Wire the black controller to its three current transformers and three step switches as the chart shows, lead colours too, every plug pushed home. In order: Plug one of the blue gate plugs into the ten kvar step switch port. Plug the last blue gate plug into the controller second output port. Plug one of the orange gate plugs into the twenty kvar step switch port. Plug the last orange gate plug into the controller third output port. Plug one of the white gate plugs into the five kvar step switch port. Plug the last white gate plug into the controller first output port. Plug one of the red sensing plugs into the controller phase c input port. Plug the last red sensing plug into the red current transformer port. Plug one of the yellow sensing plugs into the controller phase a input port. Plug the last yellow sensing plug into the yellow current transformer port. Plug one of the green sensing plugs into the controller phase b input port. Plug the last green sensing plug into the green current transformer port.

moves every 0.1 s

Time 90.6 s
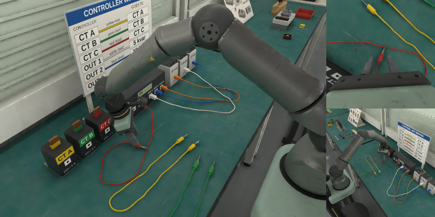C539 R478662409531595502507500400039e531553390

R501506500500499500500
R502513500
R503517500500499500500
R502516500
R501511500
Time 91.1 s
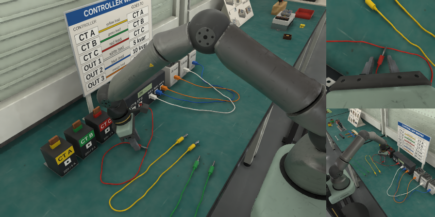C539 R479669409531595503508500400039e529556391

R500506500
hold
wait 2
R500500499500500500461
hold
R500500500
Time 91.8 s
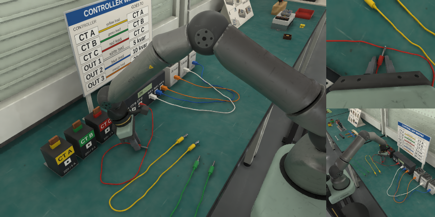C539 R479670409531595503508500400013e529556391

hold
hold
hold
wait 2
R500489500500496500500
R499478499500492500500
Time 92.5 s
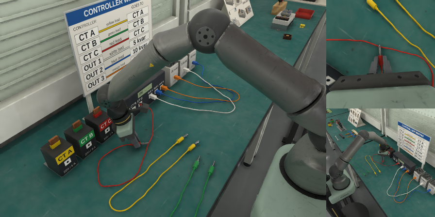C539 R479667409531595504513500401013e529555391

R499475498500484500500
R498477498500477499500
R497481497500472499500
R497486497500469499500
R496490497501469500500
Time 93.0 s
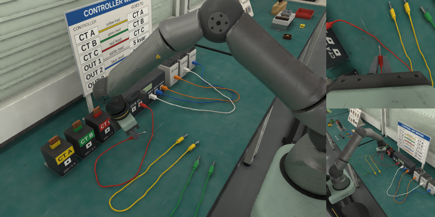C539 R478657407526595518558500419013e534547387

R497492497501469500500
R497493497501469500500
R497494498501469500500
R497495497500469499500
R497496497500469500500
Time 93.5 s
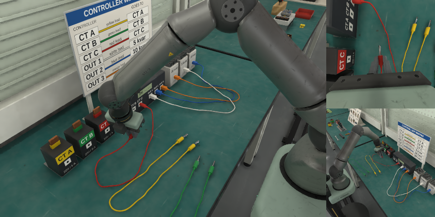C539 R476653406511594531594500466013e538540385

R497497498501469500500
R497497498501469500500
R496499498500469500500
R496500497500469500500
R496501498501469500500
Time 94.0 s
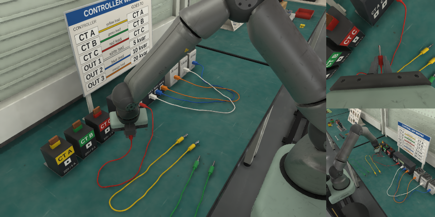C539 R474653404491594533597500526013e544535387

R495502499501469501500
R494505501500469501500
R492508502500469500500
R488511505500471500500
R484513508500475501500
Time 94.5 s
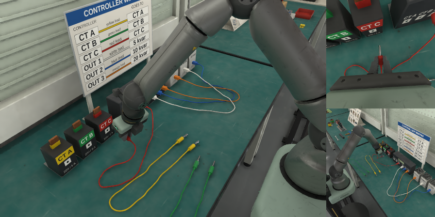C539 R469657406474594524567500574013e547536394

R481512512500483501500
R480510513500490500500
R486505509
R493502505
R497500501500500501500
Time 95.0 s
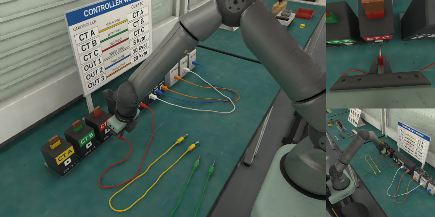C539 R462660411471594520556500583013e545543402

hold
hold
hold
R498500501
R496500502
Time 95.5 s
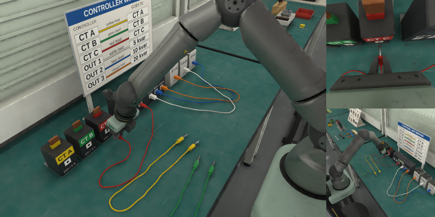C539 R461660411470593520556500583013e545544402

R496500503
R496499503
R495499503
R495500503
R495500503
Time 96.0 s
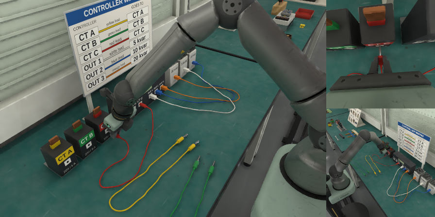C539 R459660412471594520556500583013e544545403

R495500504
R494499505
R495499504
R495499504
R494498504
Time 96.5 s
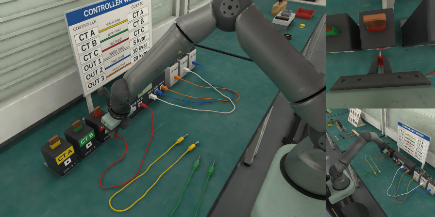C539 R457660414472594519556500583013e543548405

R493499505
R492499505
R492499505
R491499506
R489499507
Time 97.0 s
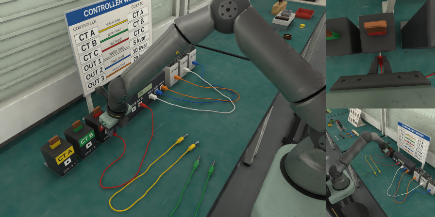C539 R455660415473594519556499583013e542549406

R489499507
R489499507
hold
hold
hold
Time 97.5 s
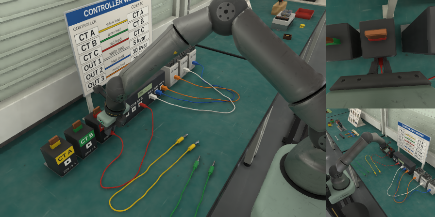C539 R453660416472594519556500583013e542551407

hold
R498499501
R500499499
R501499499
hold
R501499499500500500500
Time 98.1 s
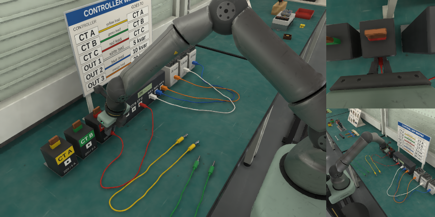C539 R453660416471594520556500583013e542550406

hold
hold
R500499499500500500517
R500499500
hold
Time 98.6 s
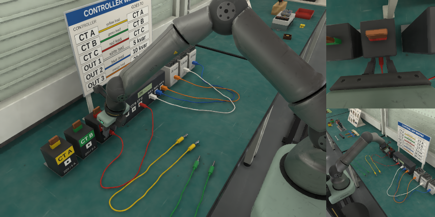C539 R453660416471594519556500583030e542550407

R500501500
hold
hold
hold
hold
R506491497
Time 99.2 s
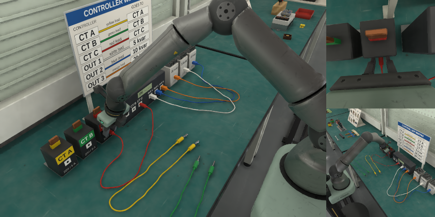C539 R453660416471594519556500583030e542550406

R513481492500501500500
R523474487500505501500
R532473486501510501500
R538477489502518501500
R540484493502526502500
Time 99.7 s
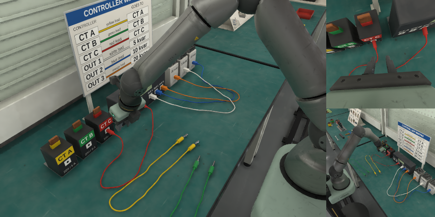C539 R469647410474593527573500569030e551534397

R538491498502530502500
R535495501503530501500
R532499502503530500500
R532501502504530500500
R531503502504530500500
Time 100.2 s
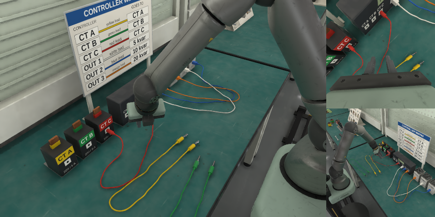C539 R488645411492590543598500518030e555526383

R531504502504530500500
R531506503504530500500
R531508503503529499500
R530510503503529498500
R531512504503529498500
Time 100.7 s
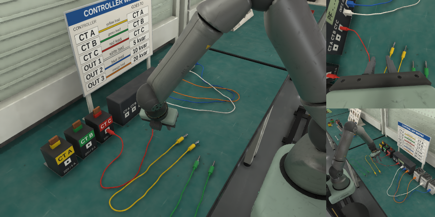C539 R505650412518587546593500462030e551527380

R529515503503527498500e490510507
R526517503503524498500
R520519504502518498500
R515519504501512499500
R508514503
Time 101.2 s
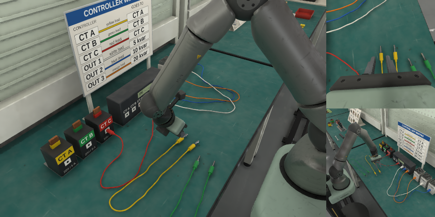C539 R517659414536585539574500433030e545533383

R503508501500502500500
hold
hold
hold
R502507503
R504515505
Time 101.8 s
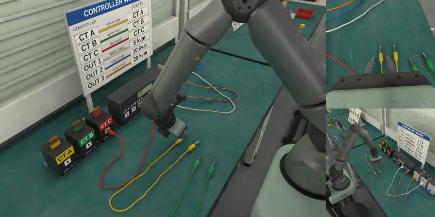C539 R518662415536585539573501432030e544535384

R505519505
R503518503500499500500
R501513501
R500508500
hold
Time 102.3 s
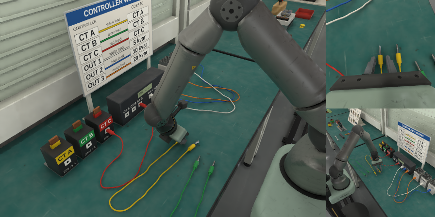C539 R519670416536585539574500432030e539540386

hold
hold
R500500500500500500470
hold
hold
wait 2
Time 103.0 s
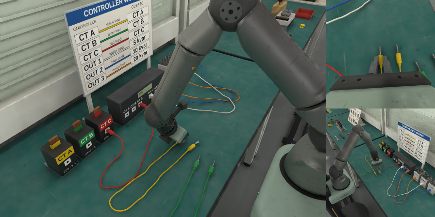C539 R519670416536585539574500432013e539540386

hold
R499494500500499500500
R498484501500497500500
R495476501500491500500
R490472502500483500500
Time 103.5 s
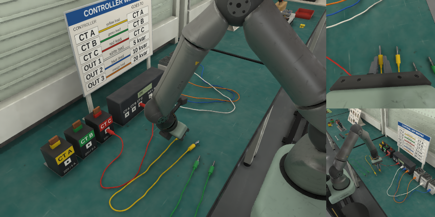C539 R518664417533585542578500438013e543536384

R487475503500477499500
R485480504500474500500
R483485505500472500500
R483489504500471500500
R484493504500471500500
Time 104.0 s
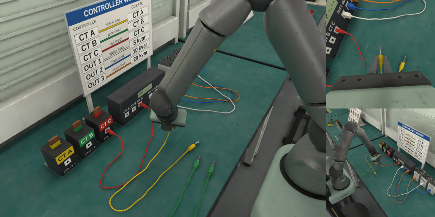C539 R509653419509585552599499483013e552527380

R484494505500471501500
R483495505500472501500
R483497504500472500500
R483499505500471500500
R482501506500471500500
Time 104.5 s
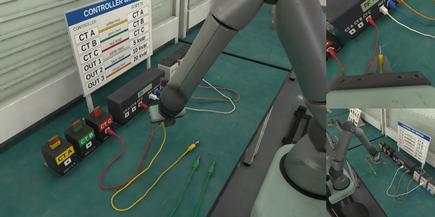C539 R500651421480585549593500538013e557524380

R479504507500472500500
R476508510500472501500
R472511514499474501500
R468515518499478500500
R469514519500484500500
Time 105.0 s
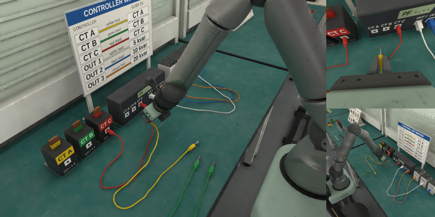C539 R486657428459585533563500578013e554530391

R474510517500491501500
R482505511
R490502506500499501500
R495500503
hold
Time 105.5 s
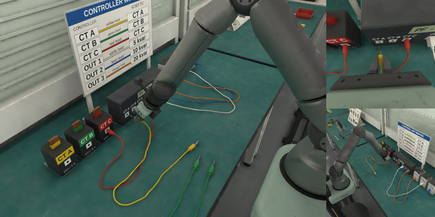C539 R477660433456585530556500583013e550535396

hold
hold
hold
hold
R499500500
R497500501
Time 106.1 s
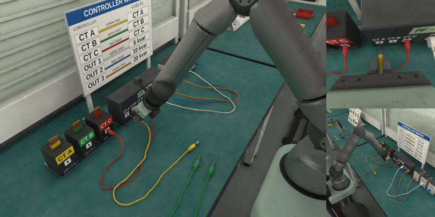C539 R477660433456585530556500583013e550535396

R495500502
R495499503
R495499503
R495500503501500500500
R495500503
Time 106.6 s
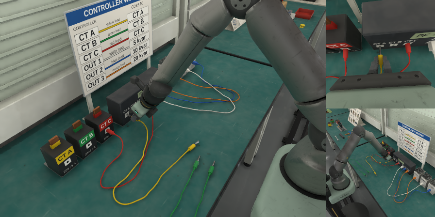C539 R474660435456585530556500583013e548536394

R495500503
R495500503
R495500503
R495500503
R494500504
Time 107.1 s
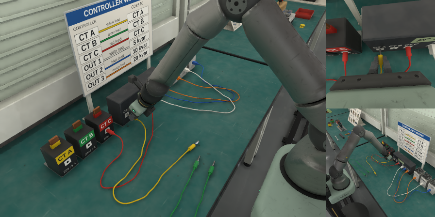C539 R472660436456585530556500583013e545537392

R493500504
R494500504
R494500504
R492500505
R491500505
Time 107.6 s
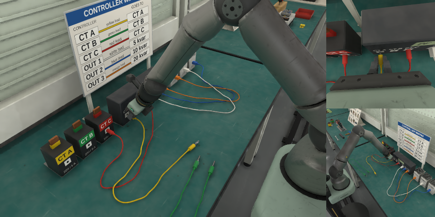C539 R471660438457585530556500583013e542538390

R489499506
R489499506
R492499504
R494499503501500502500
hold
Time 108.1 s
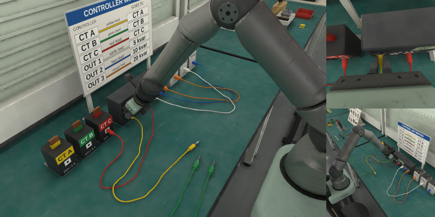C539 R469660439456585530556500583013e540540388

hold
R498499500
R500499499500500500500
R501499498
hold
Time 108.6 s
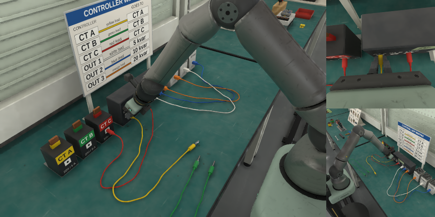C539 R469660439456585530556499583013e541540388

hold
R500500499500500500517
hold
R500500500
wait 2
R500500500
hold
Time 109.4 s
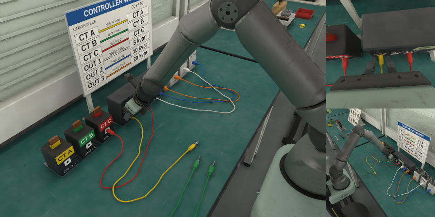C539 R469660439456585530556499583030e541540388

hold
R505491496
R512482492500501500500
R522474485501504501500
R530473481502509502500
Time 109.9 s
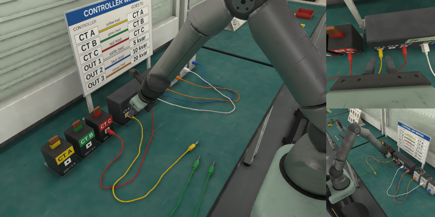C539 R476651434457584533560499580030e546533383

R535477478503518503500
R537485477504526504500
R535491478505529504500
R533496482505530503500
R530500483504530501500
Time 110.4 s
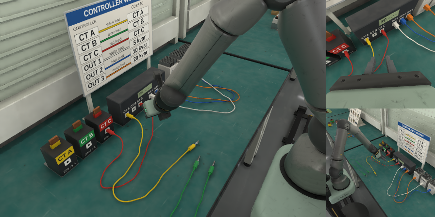C539 R494644423473578557591500542030e554523367

R530502482502530500500
R530503482501531500500
R529505483500531499500
R528508484498531499500
R528509484496530500500
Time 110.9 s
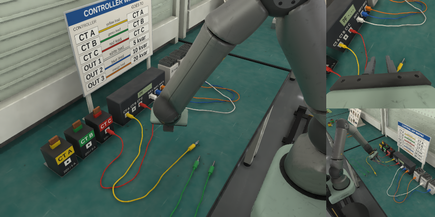C539 R510647413509578562599500485030e552524362

R528511483495530501500
R528513484495530501500
R525516486495527501500
R523519489496524502500
R519520493497519502500
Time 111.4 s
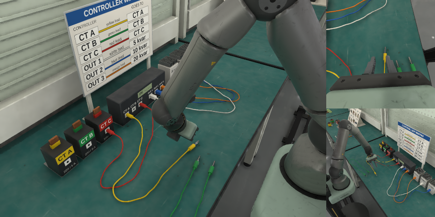C539 R524655406533583544579501439030e548527365

R514520496497512501500
R508514498498506501500
R503507500
hold
hold
R500500500
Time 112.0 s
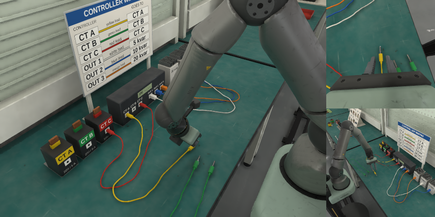C539 R527660405536585540574500433030e545530367

hold
R500502500
R502508502
R504514504500501500500
R504518504
